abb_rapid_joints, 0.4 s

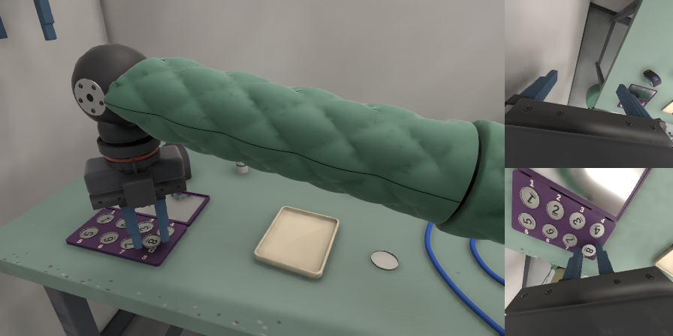R joints 52 29 -79 120 56 -98 50, 546 23 831, 0 0 -100, 58 -81 0, 25. L joints 120 -24 133 100 64 59 122, 792 399 1060, 0 0 -100, 0 -100 0, 110. Torso joints 738. Camera 245 -208 1131, 84 23 -49, 25 -97 -1
T_ROB_R: MoveAbsJ [52.3,28.5,-79.1,119.6,56.5,-98.4,49.5], vmax, fine, tool0;
T_ROB_R: g_MoveTo 25.3;
T_ROB_L: MoveAbsJ [120.0,-24.0,133.1,99.8,64.5,58.7,121.8], vmax, fine, tool0;
T_ROB_L: g_MoveTo 110.0;
Set_torso [738.0];

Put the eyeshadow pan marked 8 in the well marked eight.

T_ROB_R: MoveAbsJ [51.9,28.6,-79.3,119.5,56.2,-98.1,49.5], vmax, fine, tool0;
T_ROB_R: g_MoveTo 22.3;
